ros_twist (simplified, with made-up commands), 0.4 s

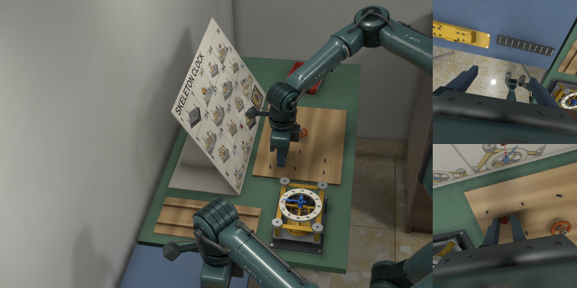R 480 -221 22, 0 -1 -100, 1 -100 1, 24. L 515 307 172, 0 0 -100, 0 -100 0, 110. Base. Camera 323 913 1139, 21 -70 -68, -97 -22 -7

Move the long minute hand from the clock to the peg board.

right_twist: {linear: {x: -0.003, y: 0.010, z: 0.065}, angular: {x: 0.00, y: 0.00, z: 0.00}}
right_gripper: {position: 0.024}
left_twist: {linear: {x: 0.000, y: 0.000, z: 0.000}, angular: {x: 0.00, y: 0.00, z: 0.00}}
left_gripper: {position: 0.110}
cmd_vel: {linear: {x: 0.000, y: 0.000}, angular: {z: 0.000}}
